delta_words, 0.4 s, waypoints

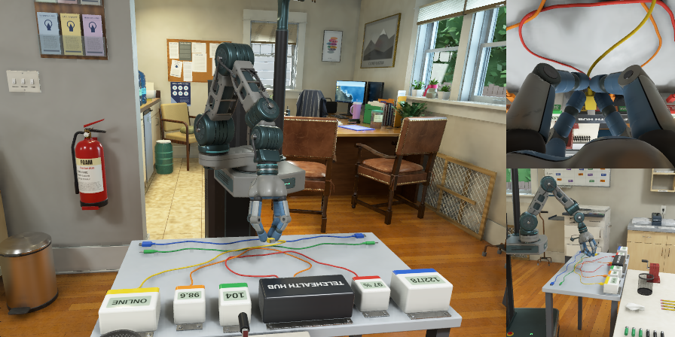R 54 410 852, 4 94 -35, 79 -24 -56, 17, tips 0 -15 154, 11 0 153, 0 20 157, -23 0 158. Base. Camera 509, 1 26 97, 100 -3 0

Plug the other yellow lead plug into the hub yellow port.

R left 15 down 45 near 50 tipaway 13 cw 1 tipleft 2 close 16t500499501i503500501m500493497r509500496 B500500500
